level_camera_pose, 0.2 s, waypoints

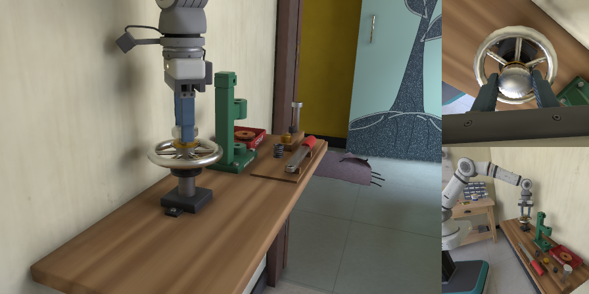R -61 179 615, -1 100 0, -28 0 96, 43. Camera 314, 0 32 95, 100 0 0
R485545404499600500472500596043

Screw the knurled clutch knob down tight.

R485545404499600500474500597033
